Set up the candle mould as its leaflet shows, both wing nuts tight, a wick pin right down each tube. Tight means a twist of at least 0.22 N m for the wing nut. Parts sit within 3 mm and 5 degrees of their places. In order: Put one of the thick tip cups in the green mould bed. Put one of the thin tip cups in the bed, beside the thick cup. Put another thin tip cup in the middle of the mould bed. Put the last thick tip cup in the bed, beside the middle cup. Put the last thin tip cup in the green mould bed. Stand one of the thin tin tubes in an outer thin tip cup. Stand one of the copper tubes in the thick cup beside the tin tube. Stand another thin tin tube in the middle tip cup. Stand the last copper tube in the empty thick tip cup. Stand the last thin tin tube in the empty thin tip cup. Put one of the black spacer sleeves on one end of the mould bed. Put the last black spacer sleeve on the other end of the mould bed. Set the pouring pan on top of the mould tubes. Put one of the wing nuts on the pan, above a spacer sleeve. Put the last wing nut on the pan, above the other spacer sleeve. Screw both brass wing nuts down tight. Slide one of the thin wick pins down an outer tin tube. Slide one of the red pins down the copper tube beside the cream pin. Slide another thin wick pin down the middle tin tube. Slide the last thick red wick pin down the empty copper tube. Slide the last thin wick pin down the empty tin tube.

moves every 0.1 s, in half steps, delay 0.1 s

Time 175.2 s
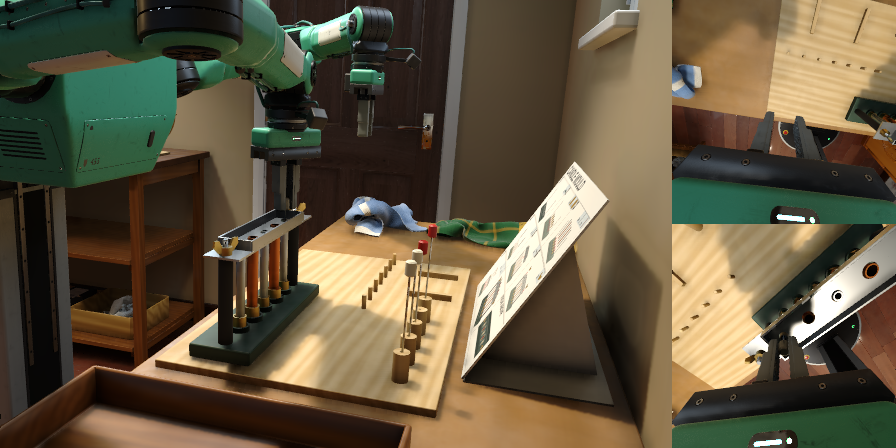C512 R481550500499600499428499430018e463479410 L517525572500600500472500404027e477477656

hold
hold
R497482497
R497456499
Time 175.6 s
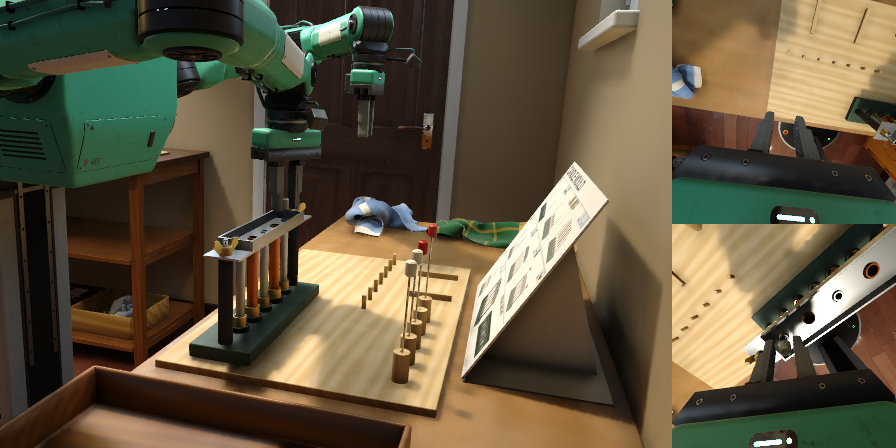C512 R481549500499600499428499430024e463479410 L517525572499600500472500404027e477477656

R508438497502498499500
R525434493502492499500
R555446487500486500504
R589472481500478500500
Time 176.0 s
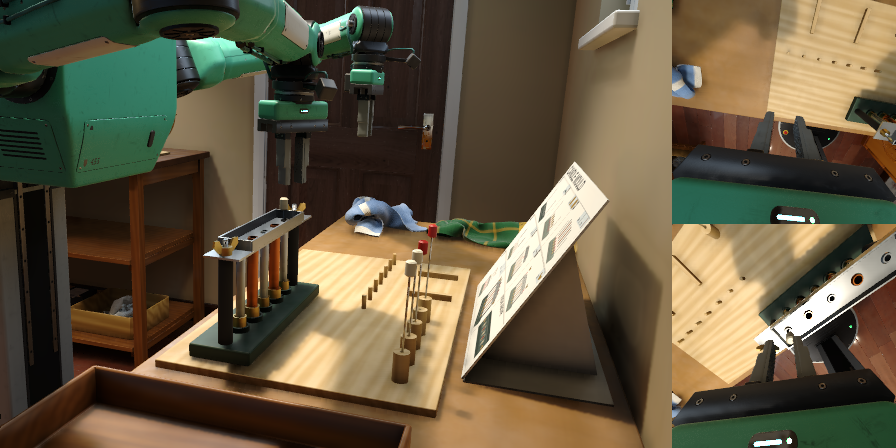C512 R487536499500600500432500427027e461474410 L516525572500600500472500404027e477477656

R612496475500472500500e512514517
R616510473500470500500e516520522
R618518473499470498500e522524531
R614522474499470498500e524526536
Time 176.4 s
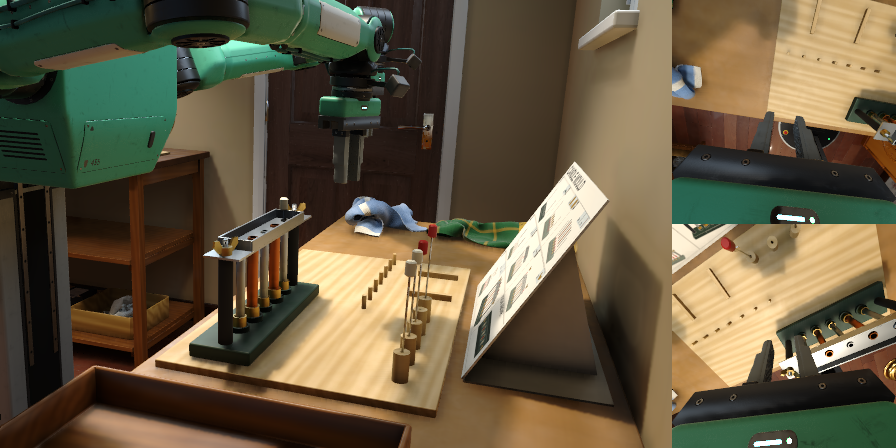C512 R512537494499600500449500414028e464477414 L517525572499600500472500404027e477477656

R611526473499470498500
R610532474499472498500
R596534478499476498500
R569532484499482498500
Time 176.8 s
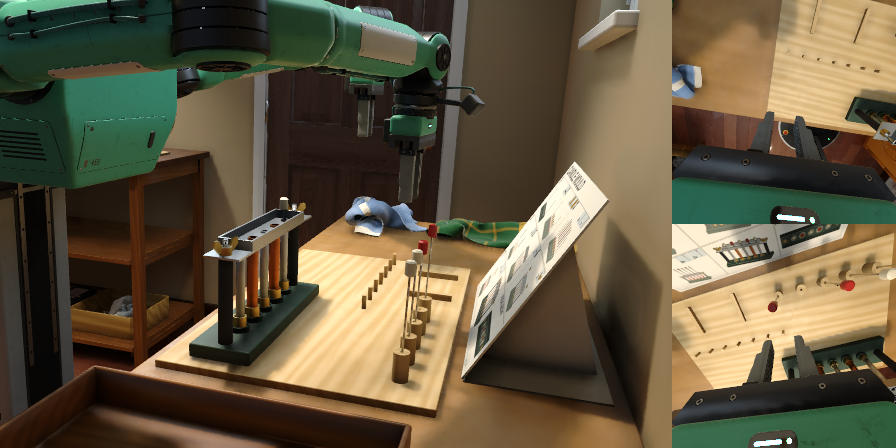C512 R535544489498600500468500405028e470484423 L517525572500600500472500404027e477477656

R539522490501488496500
R513510495
R501500497499498498500
hold
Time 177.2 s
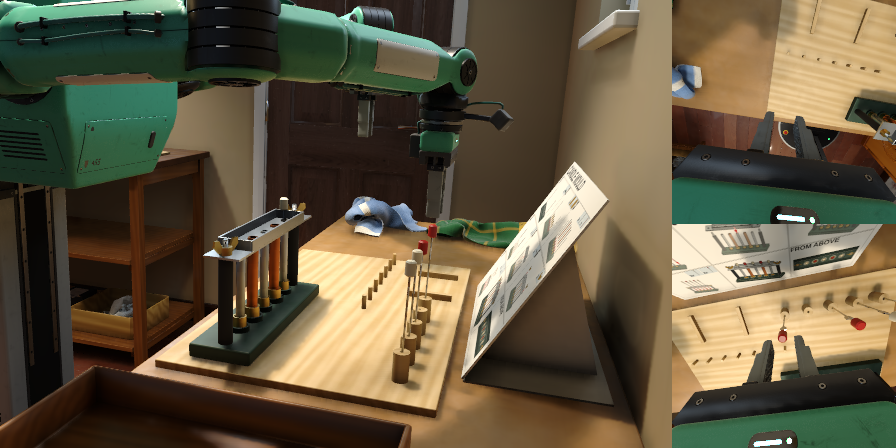C512 R541547488499600500473500404028e471486426 L517525572500600500472500404027e477477656

hold
R497518499
R497536499
R497538499
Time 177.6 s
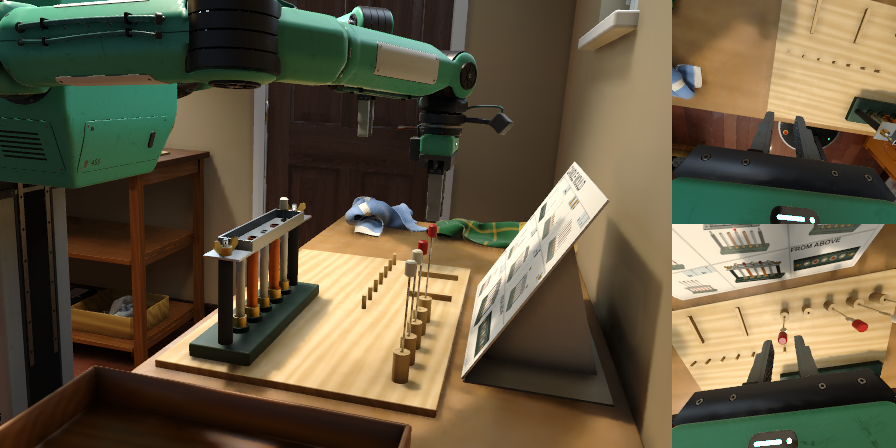C512 R541551488499600500473500404028e471488426 L517525572499600500472500404027e477477656

R497528499
R496516499
R496508499
R497502499
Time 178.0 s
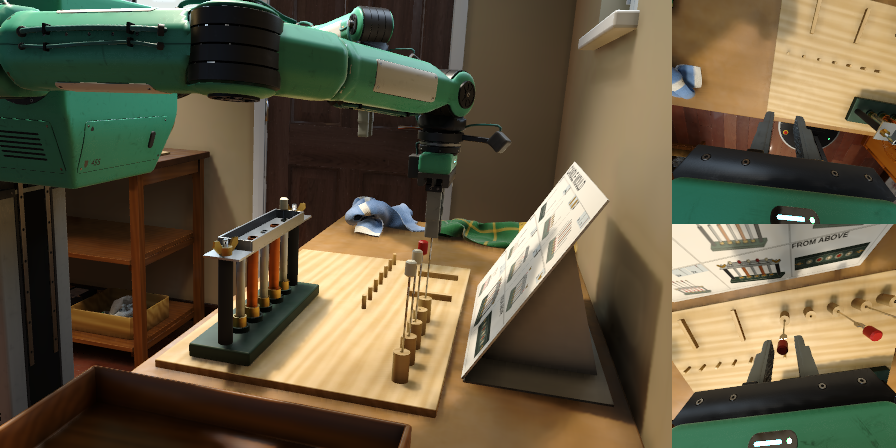C512 R541555489499600500473500404028e471490426 L517525572499600500472500404027e477477656

hold
hold
R497498497500500500472
hold
hold
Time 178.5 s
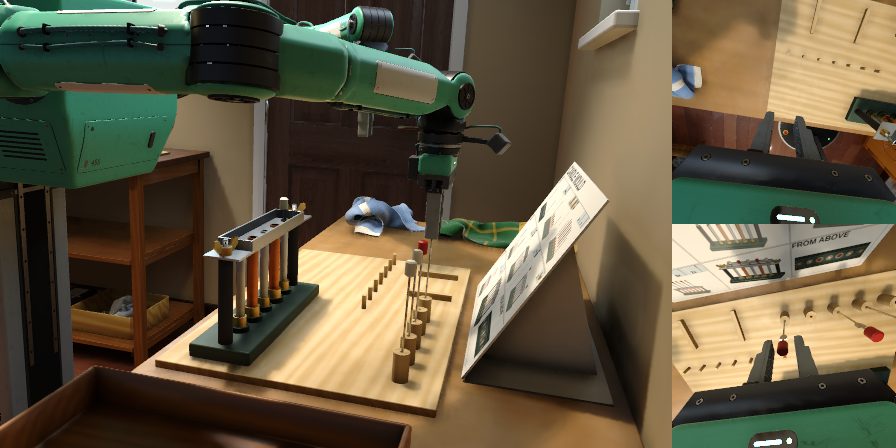C512 R541556488499600500473500404013e471490426 L517525572499600500472500404027e477477656

hold
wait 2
R496484499
R494464500
R494434500
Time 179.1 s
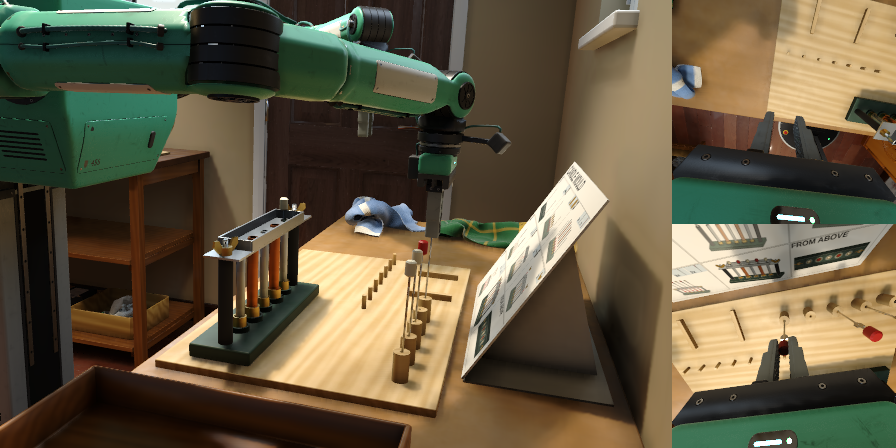C512 R541554488499600500473500404013e471489426 L517525572499600500472500404027e477477656

R489410500
R468404501
R442410499
R417418500
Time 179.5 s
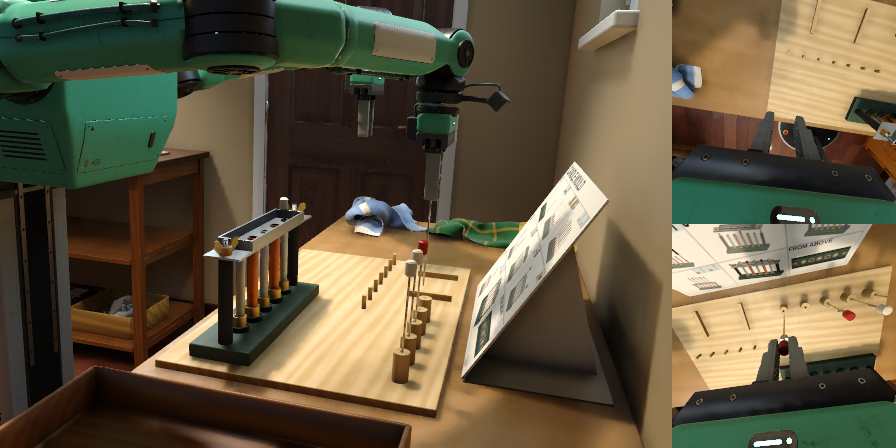C512 R536536489500600500473500404013e468479422 L517525572499600500472500404027e477477656

R402428499e468454452
R392436500
R386440501
R384446501
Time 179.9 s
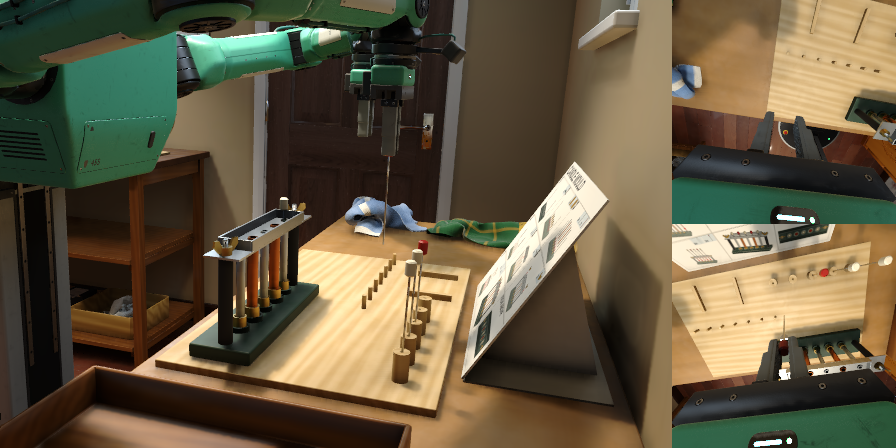C512 R516521489500600500473500404013e461469411 L517525572499600500472500404027e476477656

R384452501
R379462501e466472465
R386474501e468474469
R409496501
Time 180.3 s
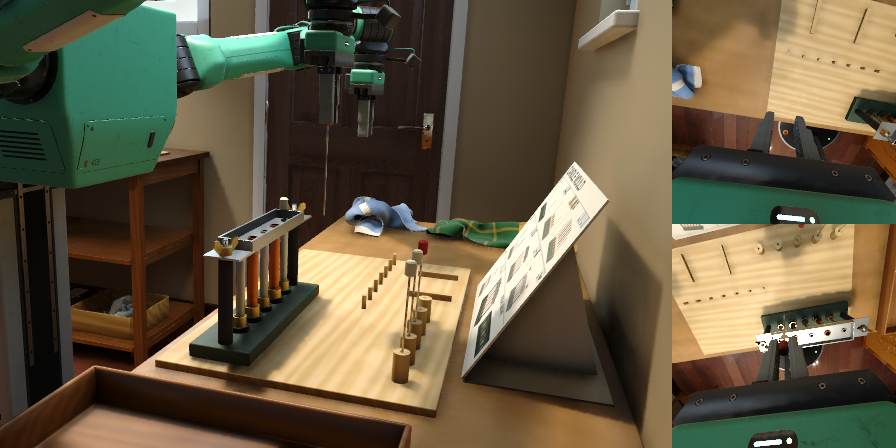C512 R492512489500600500473500404013e453463403 L517525572499600500472500404027e477477656

R441516500
R470518500
hold
hold
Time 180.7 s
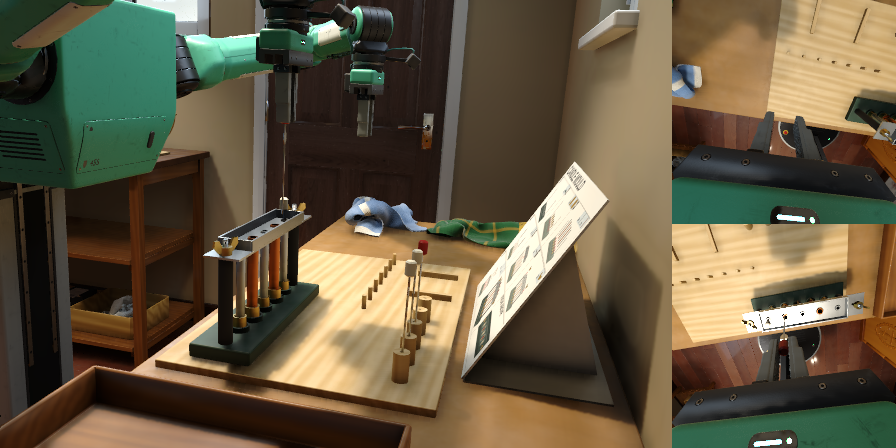C512 R481514489499600500473499404013e452464401 L517525572499600500472500404027e477477656

hold
R485504501499500498500
R478512504
R482514502501500497500
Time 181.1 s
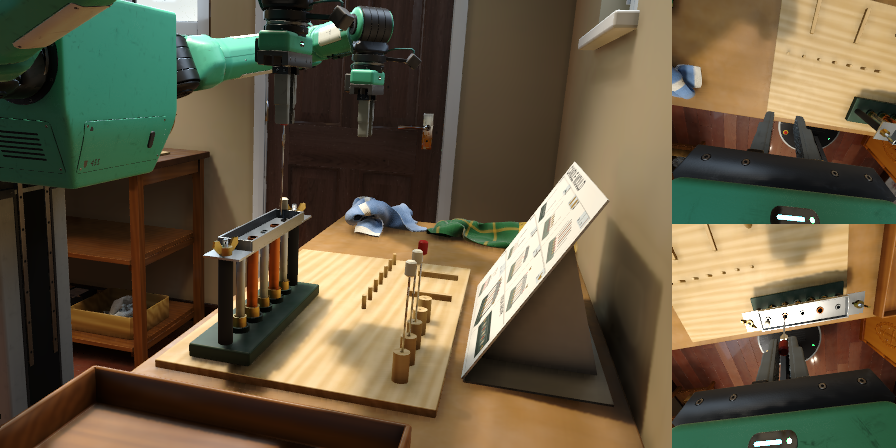C512 R480515489500600499473499404013e452464401 L517525572499600500472500404027e477477656

R491514499
R497514497
R497518499
R497530499
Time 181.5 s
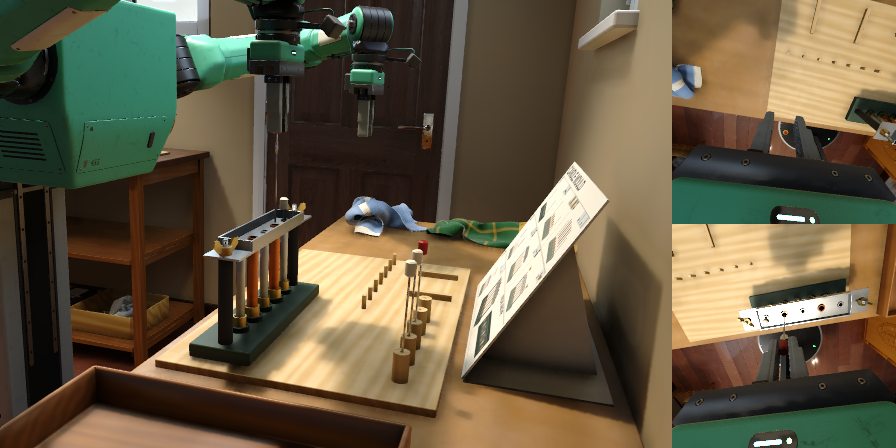C512 R478518489501600500473500404013e452466400 L517525572499600500472500404027e477477656

R497544499
R497568499
R497586499e513544500
R497590499e511540500
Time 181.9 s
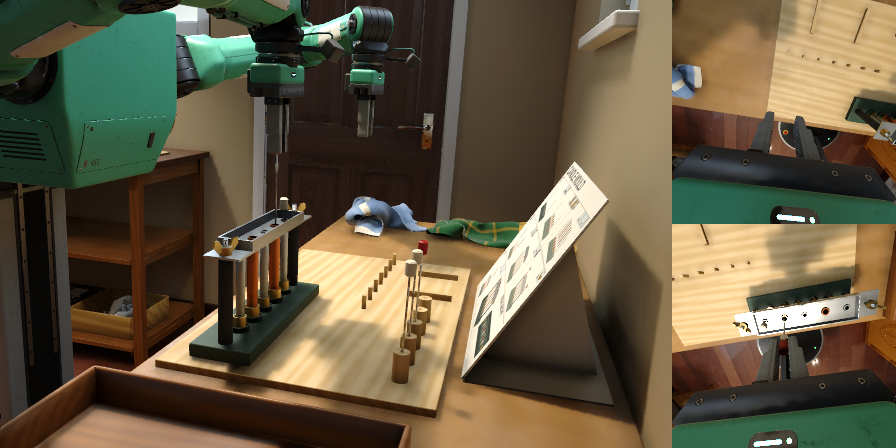C512 R478530490500600500473500404013e454473400 L517525572500600500472500404027e477477656

R497580499e509538501
R497562499e508540499
R497544499e506532500
R497528499e503516501
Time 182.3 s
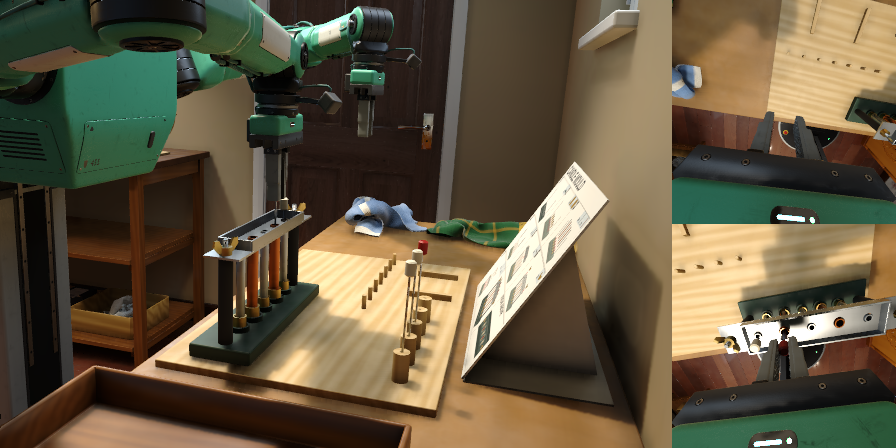C512 R479546490500600500473500404013e456480400 L517525572499600500472500404027e477476656

R495520498e501510502
Re500506500
R497500499
hold
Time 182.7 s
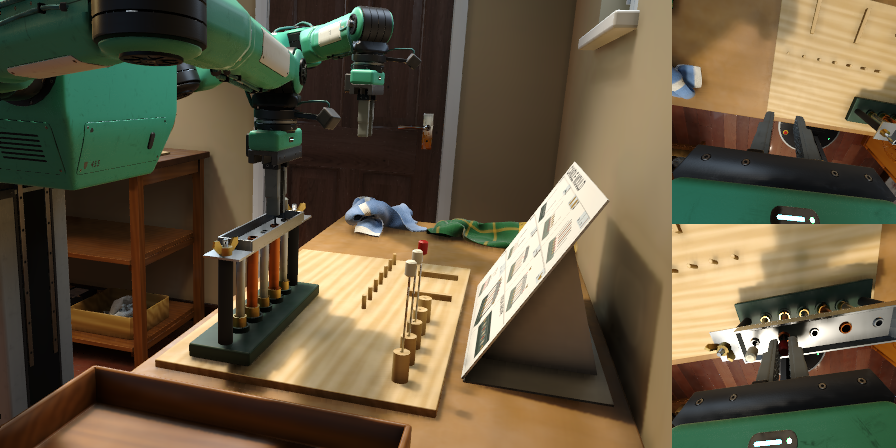C512 R478549490501600500473500404013e456481400 L517525572500600500472500404027e477477656

hold
R497500499500500500511
hold
hold
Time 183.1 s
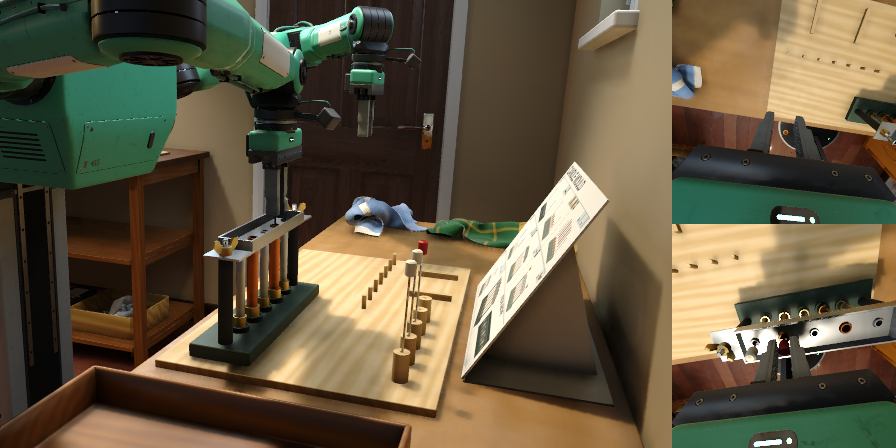C512 R478550490501600500473500404024e456481400 L517525572499600500472500404027e477477656

hold
R497494499
R497470499
R502444495
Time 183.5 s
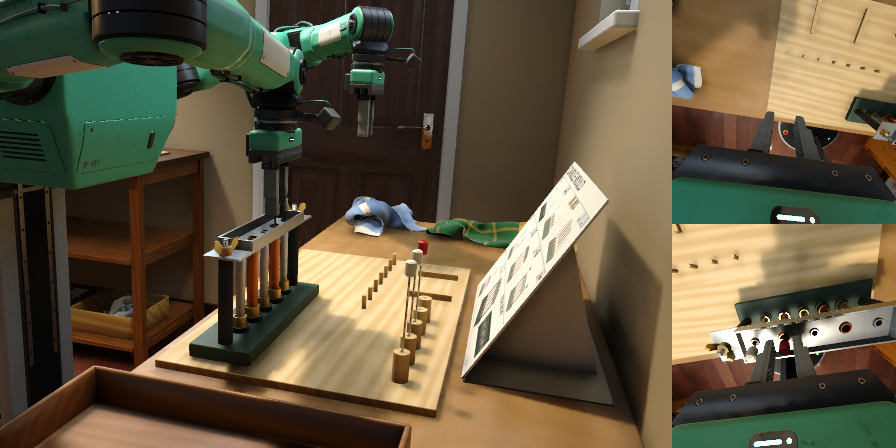C512 R478547490501600500473500404024e456480400 L517525572499600500472500404027e477477656

R520436480
R545446460500502500504
R570470439
R588490424500500500500
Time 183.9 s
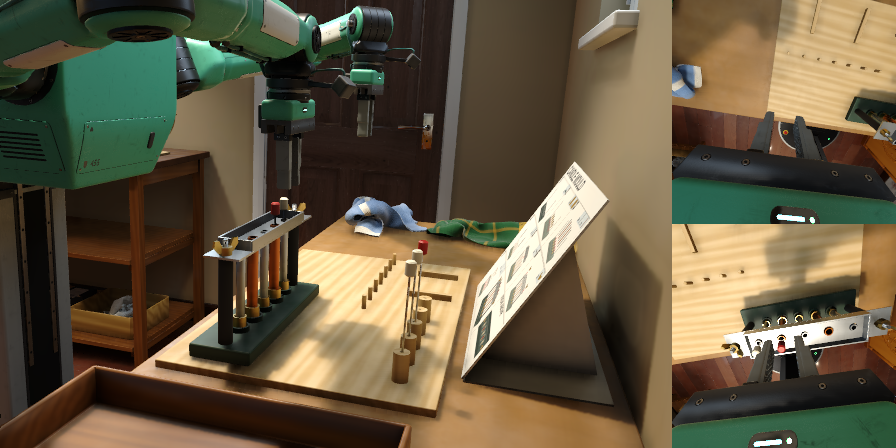C512 R488537482501600500472500404028e452476396 L517525572500600500472500404027e477477656

R594504420e487514481
R596508419e491512486
R594512420e498514494
R593516420e505516502
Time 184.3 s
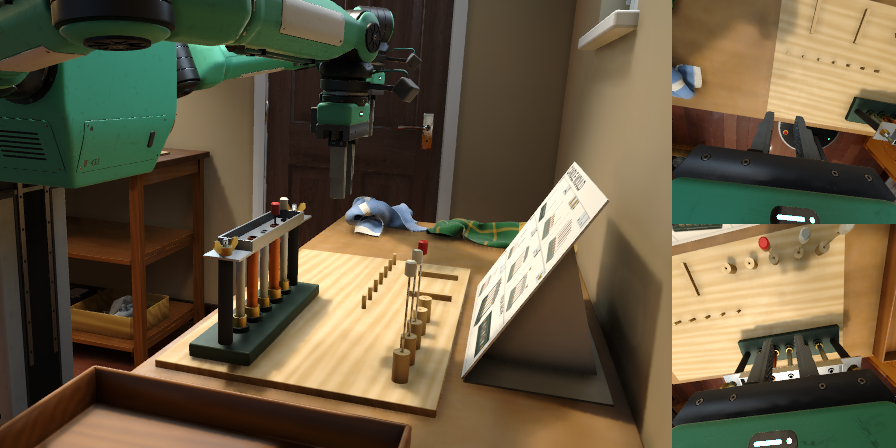C512 R509538465500600500473500404028e449479393 L517525572499600500472500404027e476477656

R593524420500500500500
R586530427
R565532445
R542530464
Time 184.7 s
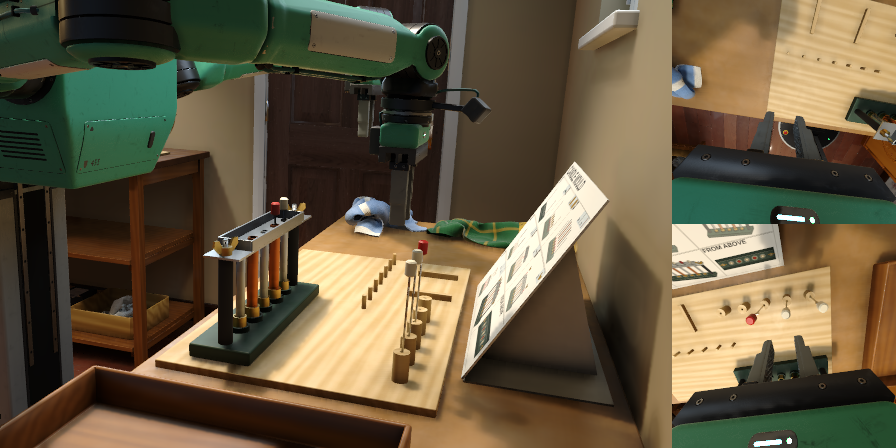C512 R527544451499600501473501404028e452484394 L517525572499600500472500404027e476477656

R519518483
hold
hold
R497498499
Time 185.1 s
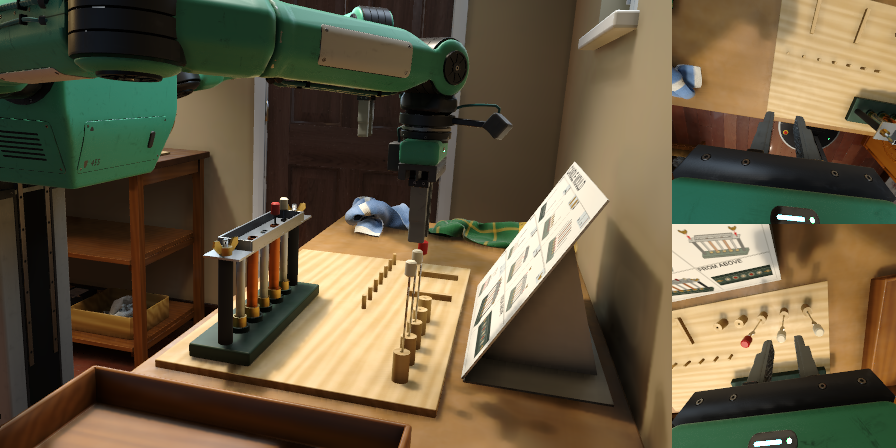C512 R529547448500600500473500404028e452485395 L517525572500600500472500404027e476477656

R499502498
R498518501
R498534501498500501500
R498536501
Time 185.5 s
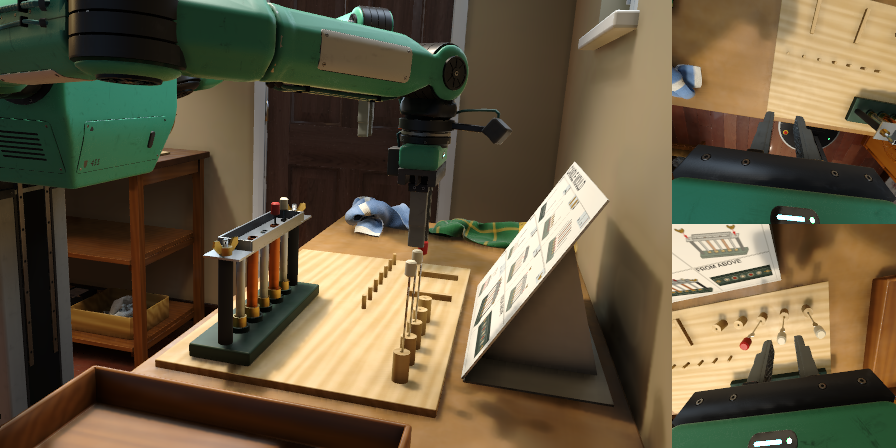C512 R530551449499600500473500404028e453487395 L517525572500600500472500404027e476477656

R497528499
R496518499
R497508499
R497502499
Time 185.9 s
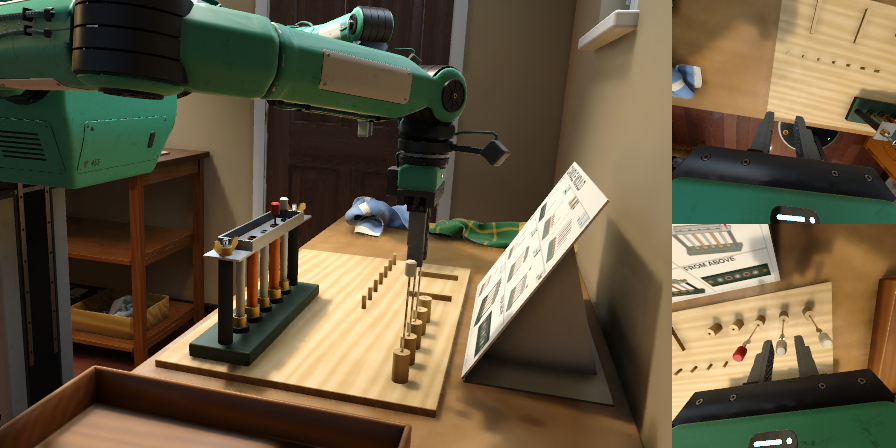C512 R530555449499600500473499404028e453489396 L517525572499600500472500404027e476477656

hold
hold
R498498501500500500472
hold
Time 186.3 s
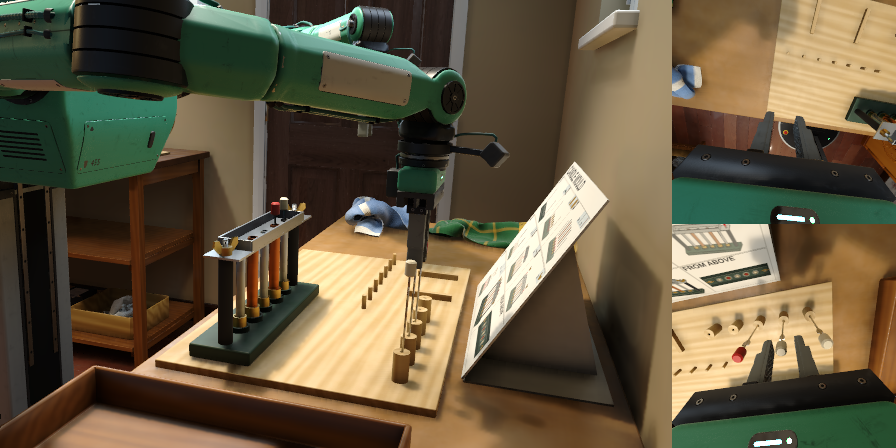C512 R530556449499600500473499404020e453489396 L517525572499600500472500404027e476477656

R497498499
hold
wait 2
R496482499
R494462500
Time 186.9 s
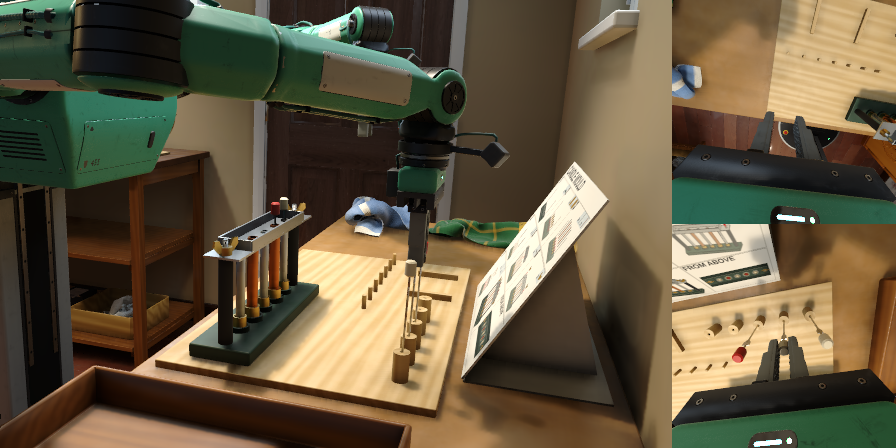C512 R530556449499600499473499404013e453489395 L517525572499600500472500404027e476477656

R494434500
R490414501
R473404514
R451410528e485450493
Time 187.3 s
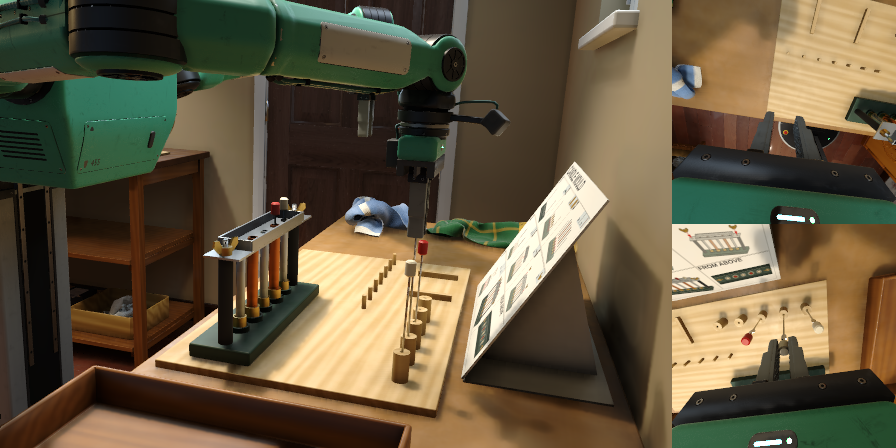C512 R528541449500600500473499404013e451481394 L517525572499600500472500404027e476477656

R429420540
R415428547
R408436552
R404440553
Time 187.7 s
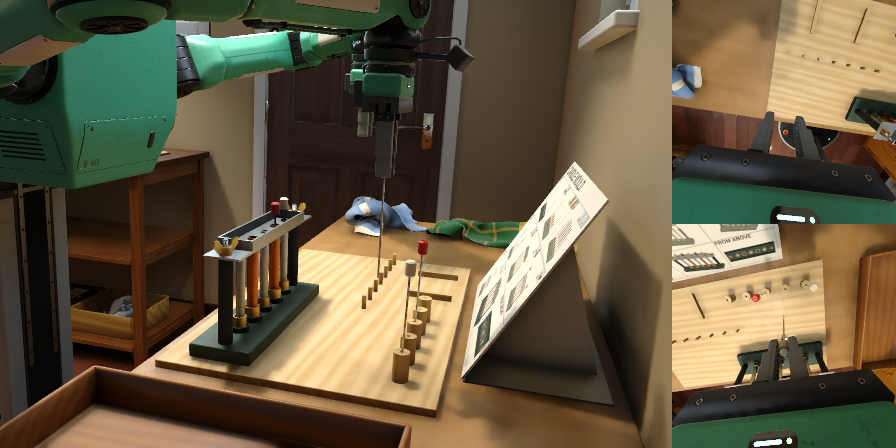C512 R513524458500600499473499404013e446472392 L517525572499600500472500404027e476477656

R401446557e486468497
R399454557e487464500
R398462560e491466503
R403476556
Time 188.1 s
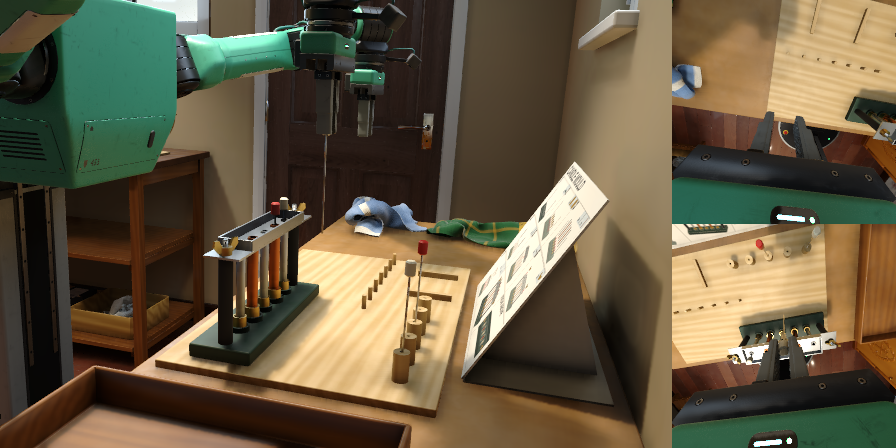C512 R492513470500600499473499404013e443464391 L517525572499600500472500404027e476477656

R424498544
R451516528
R473518514
hold
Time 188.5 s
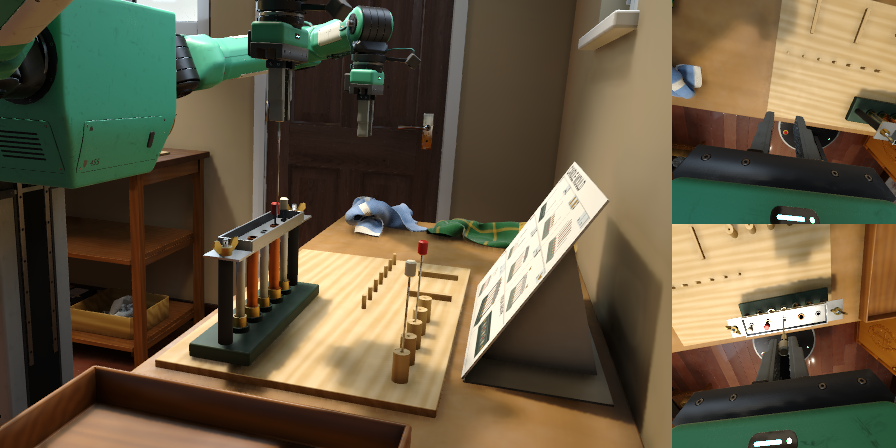C512 R479514478500600499473499404013e444463392 L517525572499600500472500404027e477477656

hold
hold
R487506500
R477512502501500497500
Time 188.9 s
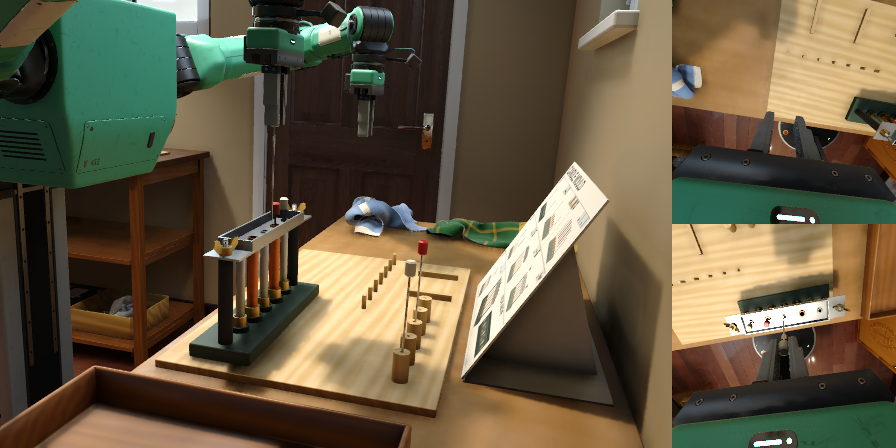C512 R478514479499600499473499404013e444464392 L517525572499600500472500404027e477477656

R482514502
R491514499
R497514499
R499518498
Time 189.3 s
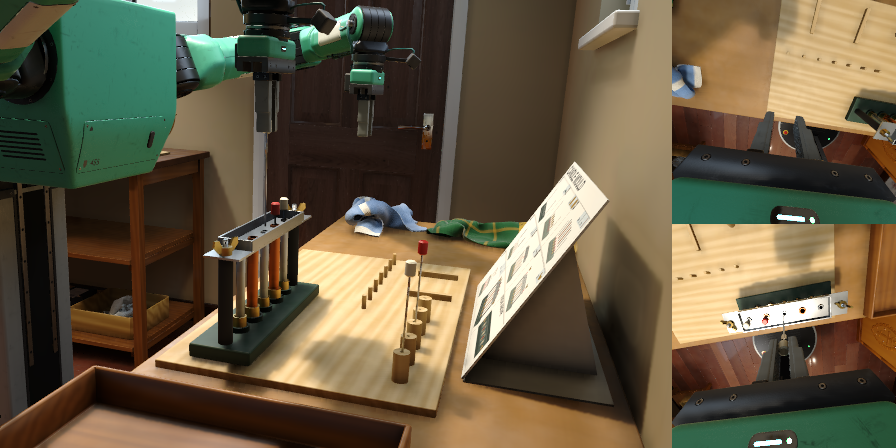C512 R475518479500600499473500404013e444465391 L517525572500600500472500404027e477477656

R497530499
R496546499e506520498
R497568499e507528495
R497586499
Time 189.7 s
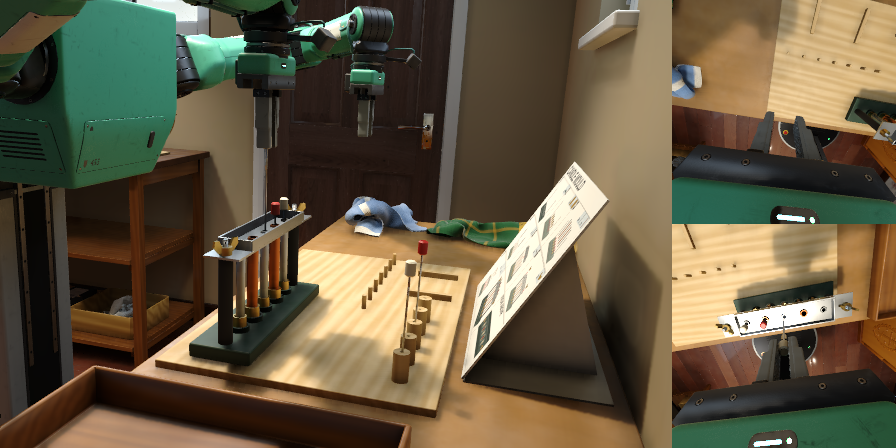C512 R475526479500600499473499404013e445470391 L517525572499600500472500404027e477477656

R497588499
R497580499
R497562499
R497542499
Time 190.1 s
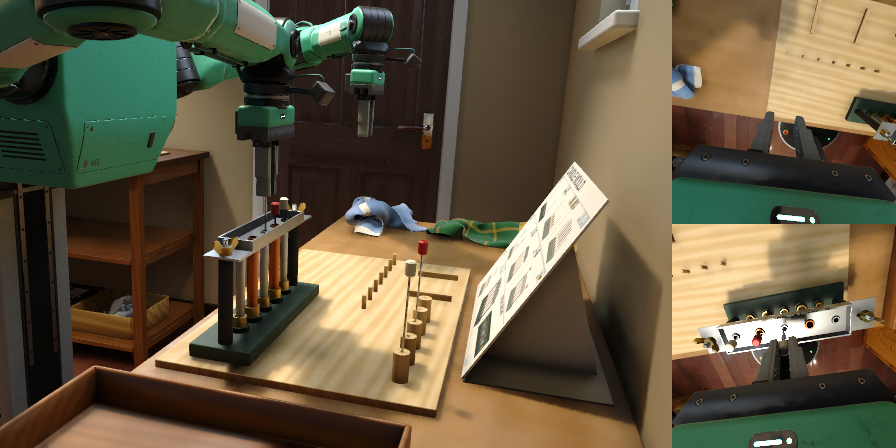C512 R476544479500600500473499404013e448479391 L517525572499600500472500404027e477477656

R497528499
R496518499
R497508499
hold
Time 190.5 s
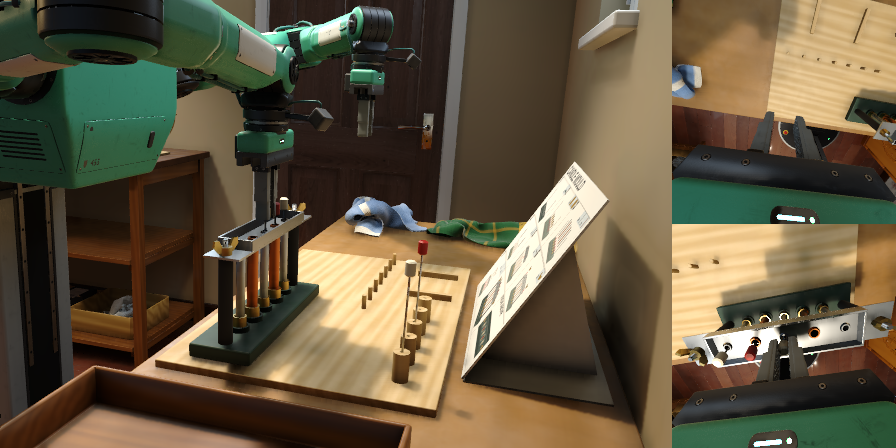C512 R475550479500600500473500404013e448482391 L517525572500600500472500404027e477477656

hold
R497500499500500500511
hold
hold
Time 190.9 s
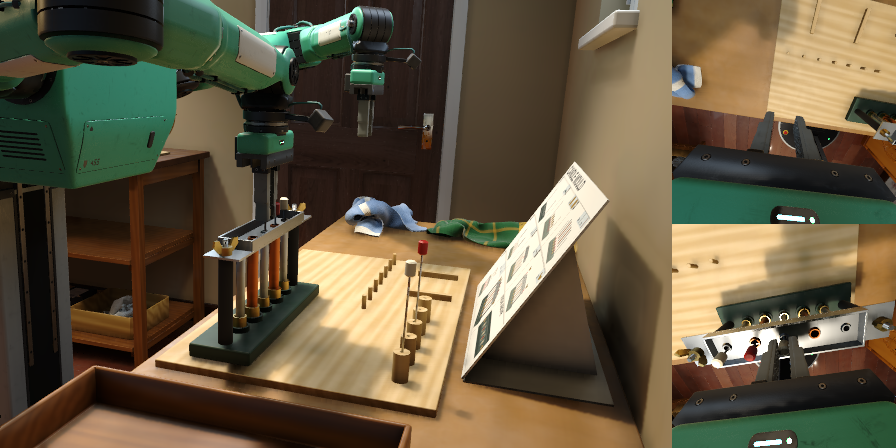C512 R475550479500600500473500404024e448482391 L517525572499600500472500404027e477477656

hold
R497482499
R497450499e493468498
R521438493
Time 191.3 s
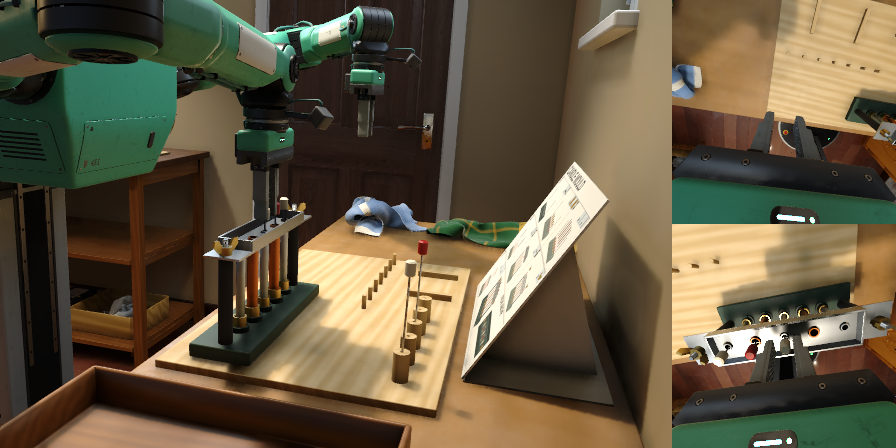C512 R476545479500600500473500404024e447479391 L517525572499600500472500404027e477477656

R561454480
R595480468500502500504
R616498461
R626508459500500500500e525514523
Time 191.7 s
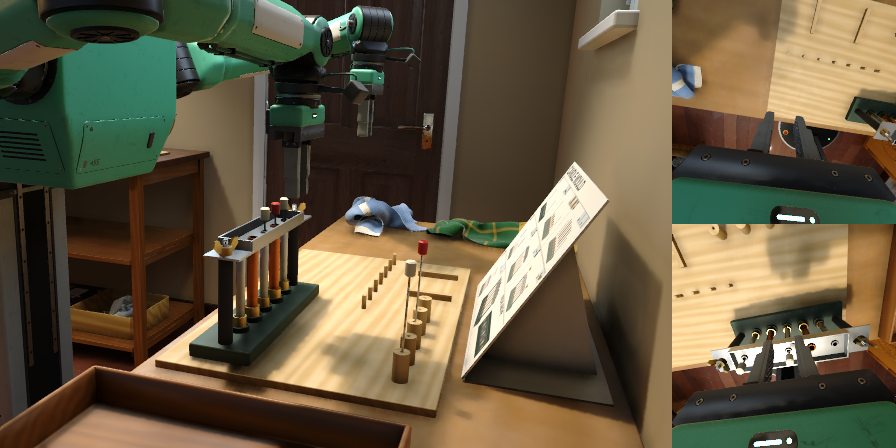C512 R494540473500600500472500404028e449478392 L517525572500600500472500404027e477477656

R624512460e529516528
R622516461e534514537
R624520460
R608522463
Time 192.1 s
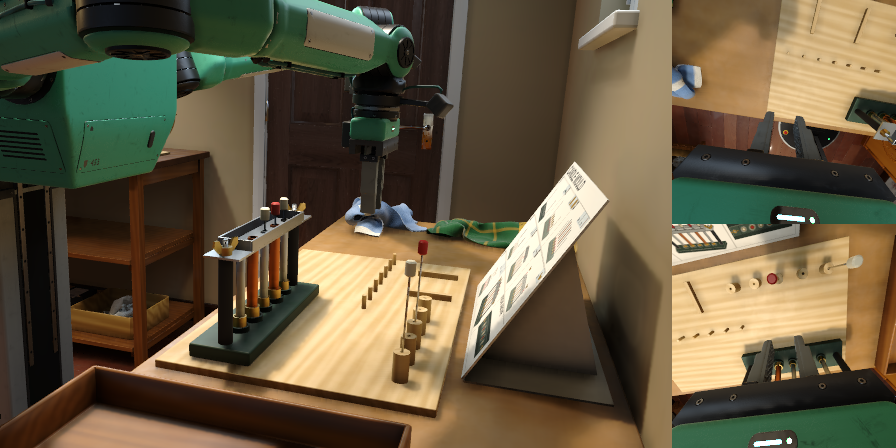C512 R521543466499600500472500404028e455481399 L517525572500600500472500404027e476477656

R583524470
R549518482
R519508493
hold
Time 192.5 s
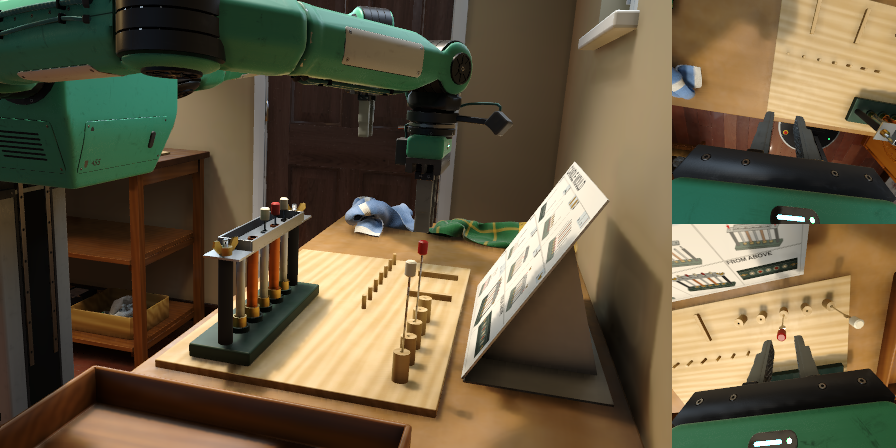C512 R534547462499600500472500404028e460484404 L517525572499600500472500404027e476477656

hold
hold
R497518499
R497536499
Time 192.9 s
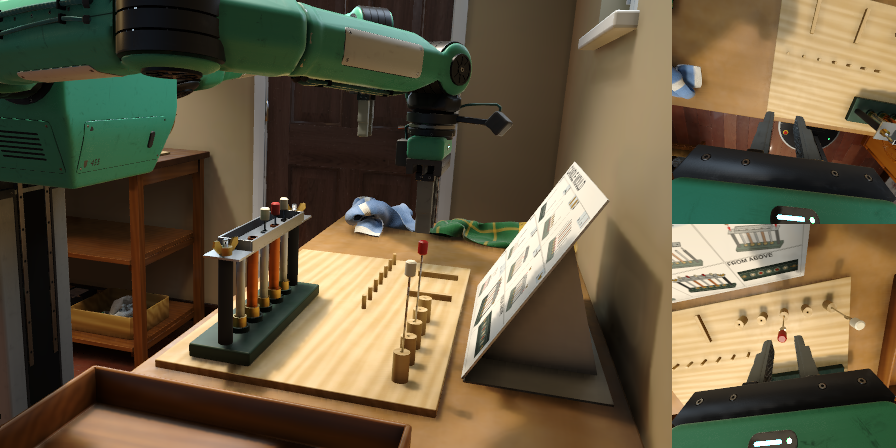C512 R534548462500600500472500404028e460485404 L517525572500600500472500404027e476477656

R497538497
R497526497
R497516499
R498508501
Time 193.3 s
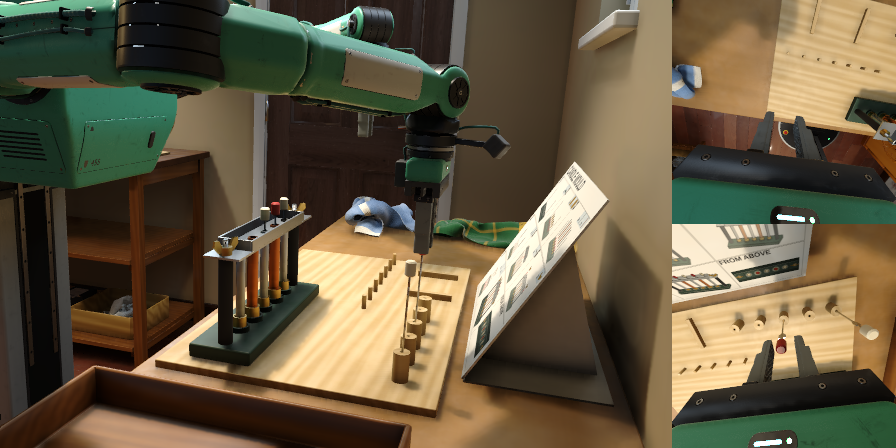C512 R533555462500600500472500404028e460488404 L517525572499600500472500404027e476477656

R497502499
hold
R497498499503500501472
R497498499
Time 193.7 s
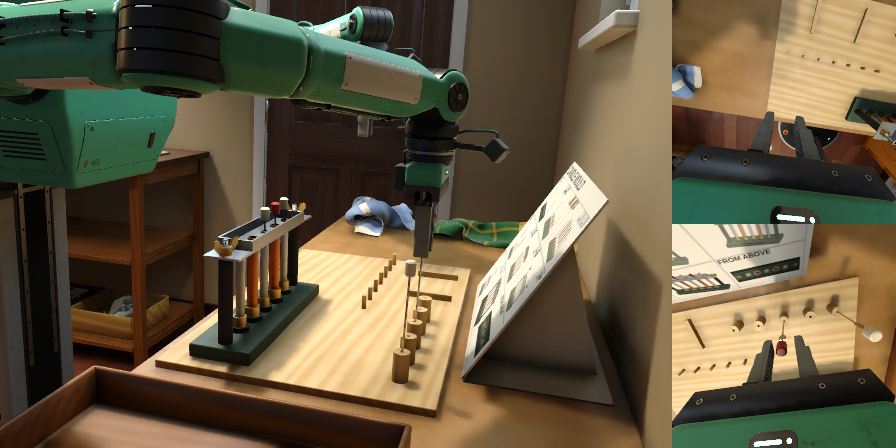C512 R534556462499600500472500404015e460489404 L517525572499600500472500404027e476477656

R497498499500500500500
hold
hold
hold
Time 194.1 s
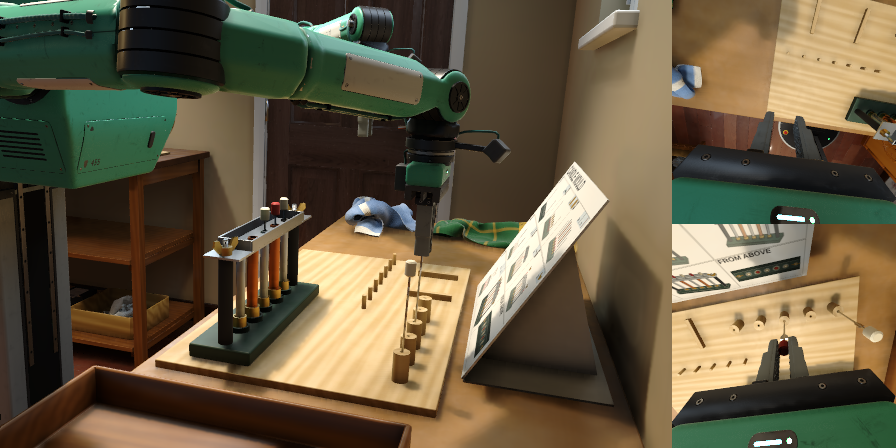C512 R534556462499600500472500404013e460489404 L517525572499600500472500404027e476477656

R496484499
R494464500
R493434498
R489412500
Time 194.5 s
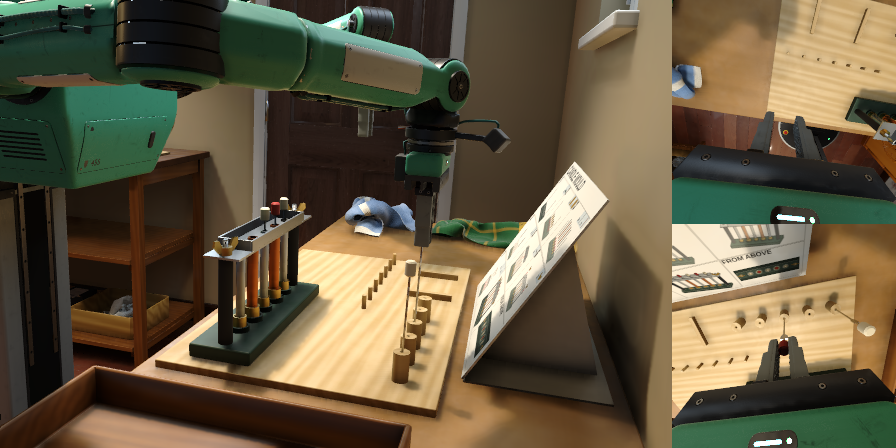C512 R533549462500600500472500404013e459485404 L517525572499600500472500404027e476477656

R469404503
R444412505e475452477
R421420505e464454466
R405428508e462460465
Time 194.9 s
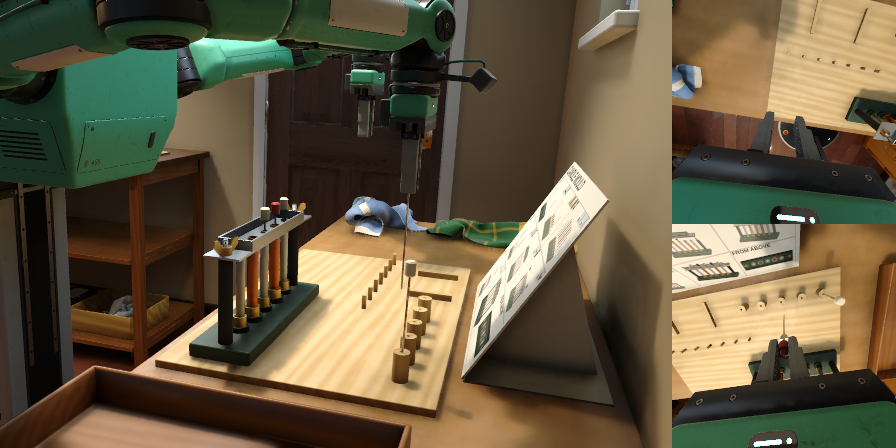C512 R523530463500600500472500404013e454475399 L517525572499600500472500404027e476477656

R393434509e456466460
R389440510e455468463
R387444511
R385450511 L497498499
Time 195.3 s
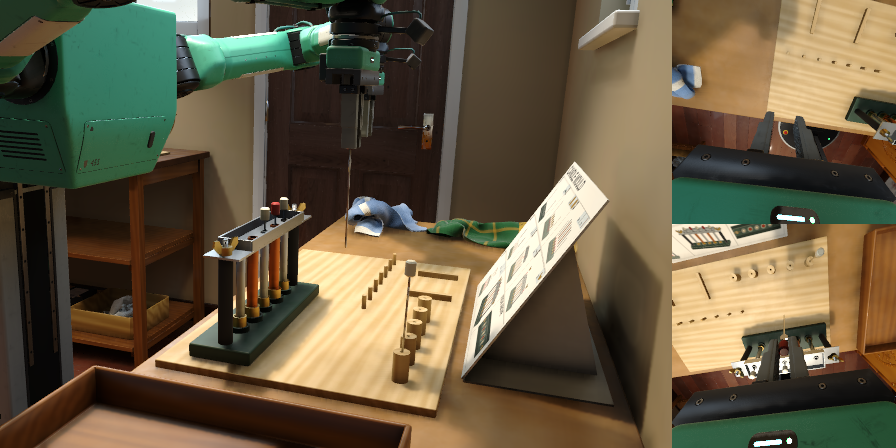C512 R500517465500600500472500404013e444467390 L517525572499600500472500404027e476477656

R383462512
R387476511e461482474
R412498508e472490480
R443516506
